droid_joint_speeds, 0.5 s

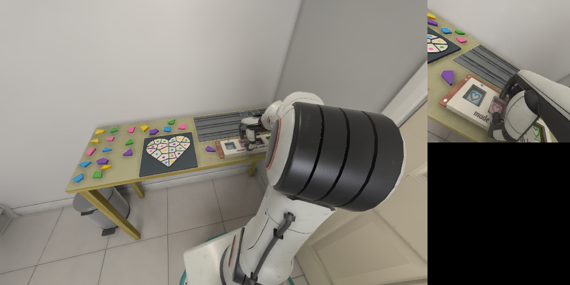R joints 38 -1 123 32 38 -69, 516 -223 29, 2 9 -100, 99 -14 0, 24, tips 24 35 154, 24 98 156, 9 62 97, -14 58 87, -31 57 79. Torso joints 332. Base. Camera 18 127 603, 68 -25 -69, -34 -94 0

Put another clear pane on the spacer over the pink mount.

[0.00, 0.01, 0.01, 0.02, -0.01, -0.02, 0.83, 0.000, -0.004, 0.000, 0.000, 0.003, 0.002, 0.000, 0.000, 0.000, 0.000, 0.000, 0.000, 0.000, 0.000, 0.000, 0.000, 0.000, 0.000, 0.000]
